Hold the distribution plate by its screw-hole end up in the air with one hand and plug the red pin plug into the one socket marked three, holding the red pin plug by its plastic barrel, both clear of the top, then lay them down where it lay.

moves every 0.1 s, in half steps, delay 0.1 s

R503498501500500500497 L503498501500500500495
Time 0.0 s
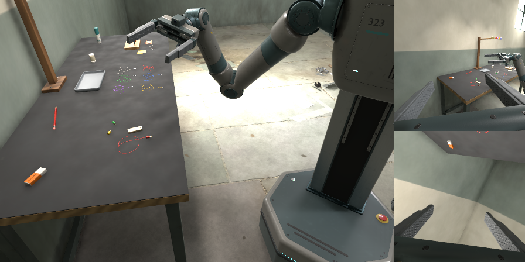C537 R461561433448507415583527451128e533630510 L558552309412507548546484587128e681600296

R501502502504496502500 L499500503
R501508502508492505496 L494504509503500498495
R497518502514486510500 L485508517505500497500
R493528504521480515497 L477512527507500493495
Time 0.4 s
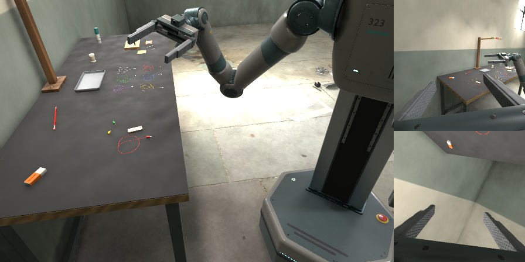C537 R461562433450508414584529454121e533629511 L557553310413507548546483587118e681600296

R491536504528474518500 L467518533509500492500
R489542505532470520496 L459524540511500488494
R487546506535468521500 L454528546513500487500
R487546506536468522496 L450530551515498486495
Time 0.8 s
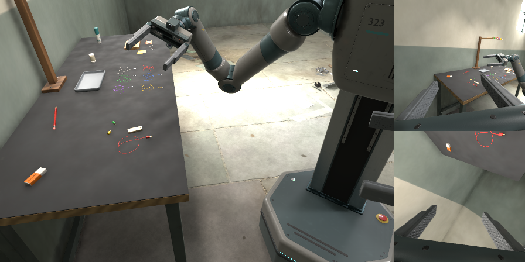C537 R460568434460517410586542470114e532626515 L552556315413509548545477586107e678600296

R487548506536466522500 L448530552516498485500
R487548506536466522497 L448530552517498486495
R485548507536466522500 L448532552517498486500
R485548507536468522497 L448532552515500486494
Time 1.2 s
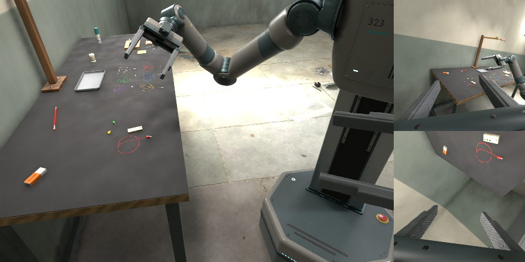C537 R457575435474530408583555495107e527619519 L543561323413512548542466584097e672601297

R485548507536468522500 L448530552515500486500
R487548506536468522496 L448530552515500486495
R487548506536468522500 L448532552516498485500
R487548506536468522496 L447532551516498485495
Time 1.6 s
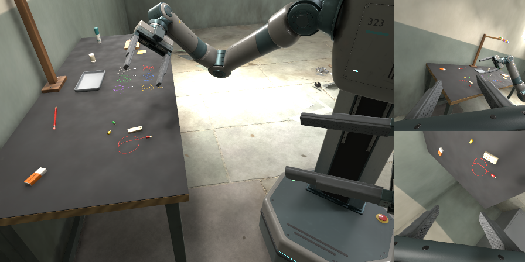C537 R454583435486545412575563520100e521611523 L535566331414515550539456581086e665602298

R485548507536468522500 L447532551516498485500
R485548507536468522497 L448532552515500486495
R485548507536468522500 L448530552515500486500
R487548506536468522496 L448530552515500486495
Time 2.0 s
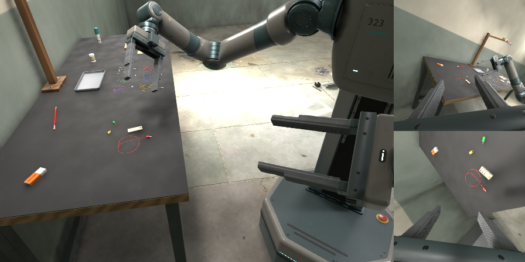C537 R452591436494560420561565545093e515602525 L526571339415517550535446577076e657603300

R487548506535468521500 L448530552516498485500
R487548506535468521497 L448532552517498486494
R487546506534468523500 L448530552517498486500
R487544506534468523496 L448532552515498486495
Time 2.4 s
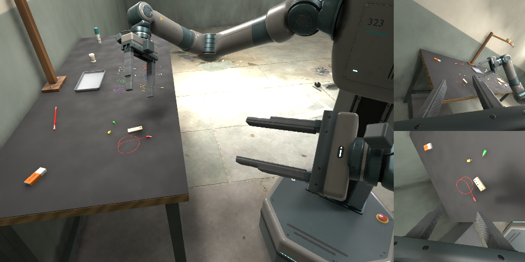C537 R449599437500573432545561566086e510594526 L518576347417519552530437572065e649604303

R489544505534468523500 L448530552515498486500
R489544505536468522497 L448532552515498486495
R492542505536468522500 L447530551516498485500
R492540505536468522496 L448532552516500485495
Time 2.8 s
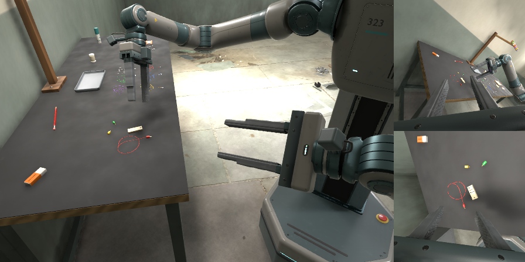C537 R447607438501585447525551582079e505585526 L509581355418521553524429566055e640606308

R492540505536468522500 L448530552516500485500
R492538505534468523497 L448530552515500486494
R493536504534466523500 L448532552515498486500
R495536503534466523496 L446532554515498486495
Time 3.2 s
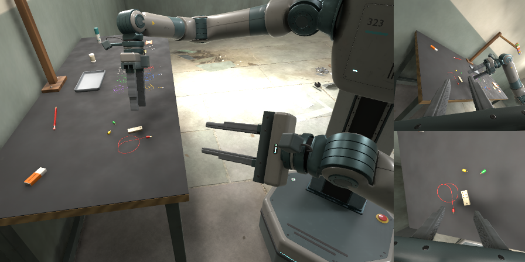C537 R446613438498593464505536593072e500575525 L501587363420524555518422560044e632607313

R497534502536466522500 L448530552515498486500
R497532502536468522497 L449530550516498487495
R497530502533468522500 L455526545514498489500
R498528504533470522500 L461522539512498490500
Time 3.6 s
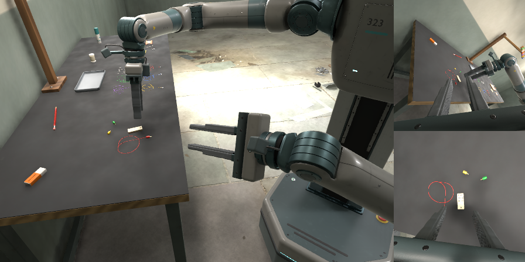C537 R444619438492598482484517597065e496561523 L492592371421525556512416553034e624608319

R500522504528472518500 L468516532511498491500
R503516505524478515500 L476514525507500493500
R504510502515484509500 L485508517506500494500
L492504510
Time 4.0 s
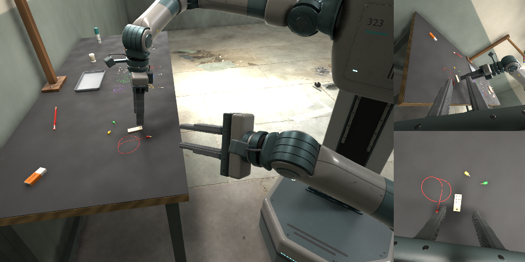C537 R444623439484599496469500595065e491538517 L487595376422526557507413549034e618608324

hold
hold
hold
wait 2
R504496502
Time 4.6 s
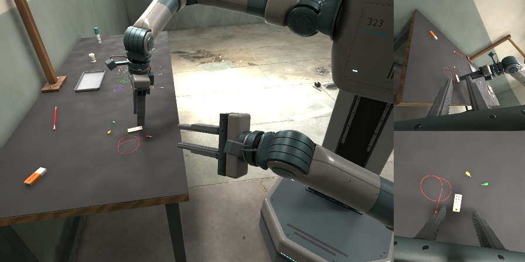C537 R444624439483599497467497594065e490534515 L486595377423526558506412548034e617608325

R507494503 L506496501
hold
L506496501
hold
hold
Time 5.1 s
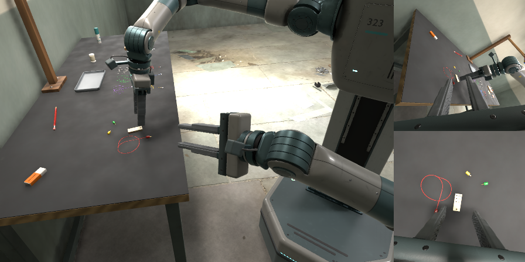C537 R444623439483599497467497594065e491534515 L486595377423526558506412548034e617608325

R508506502501500494477
R513516501502500489500
R514522500503500482500
R516526499503500479500
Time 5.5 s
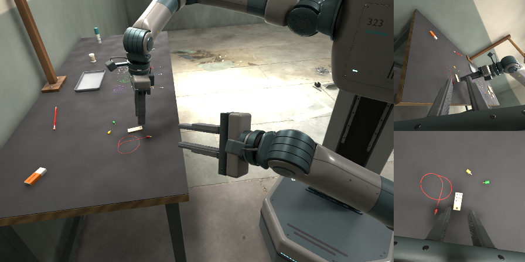C537 R445625439487599498467498594042e490533514 L486595377423526558506412548034e617608325

R515526497503500479500
R512528497504500481500 L503496501
R511530498
R509530499
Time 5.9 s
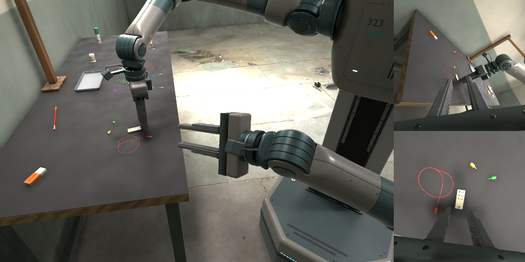C537 R447630438498600500467499594042e488529508 L486595377423526558506412548034e617608325

R507522500
R506510501499500498500
hold
R503498501500500500490
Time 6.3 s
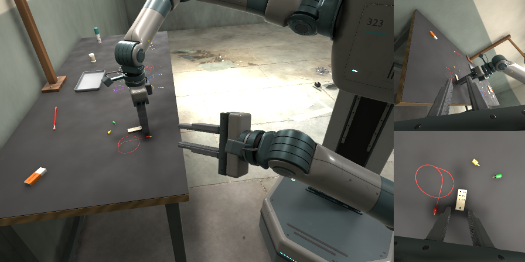C537 R448633438500600500467500594042e486528505 L486595377423526558506412548034e617608325

hold
hold
hold
R503498501500500500468
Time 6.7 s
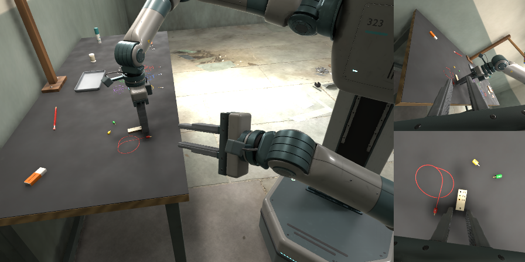C537 R448633438500600500467500594032e486528504 L486595377423526558506412548034e617608325

hold
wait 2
R503494501
R503478498498498501500
R507460493497496502500
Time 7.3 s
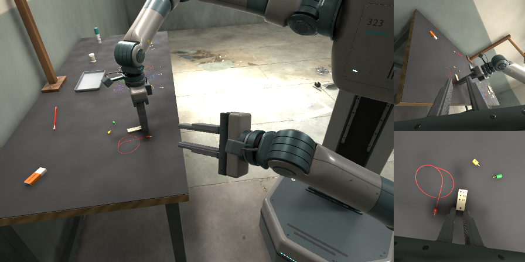C537 R448633438500600500467500594019e486528504 L486595377423526558506412548034e617608325

R516440480489488505500
R527430464479478509500
R538428445473470510500 L497500507
R551432427470466512500 L489504512
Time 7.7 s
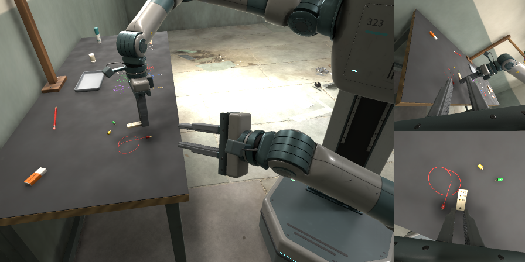C537 R450625435497600494460505592019e488529509 L486595377423526558506412548034e617608325

R559438407468464513500 L478508521
R568444395468464513500 L470512527
R574450386467464512500 L460514533
R577452384467464512500 L454516539
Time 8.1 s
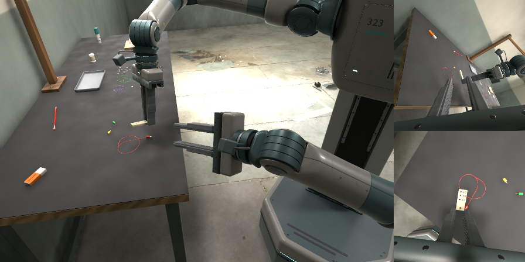C537 R458616420493597477443515581019e491534515 L483597380423526558506412548034e615608327

R576452385465464513500 L451516539
R571454392467466512500e493482481 L456514535
R558458413470472510500 L465510527
R543466434478478507500 L476508522
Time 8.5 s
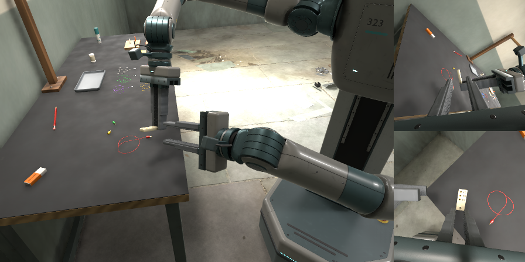C537 R469609403492591460428523566019e490530512 L475599386423526558506412548034e608607333

R529478460486486504500 L485504514
R515486479
hold
hold
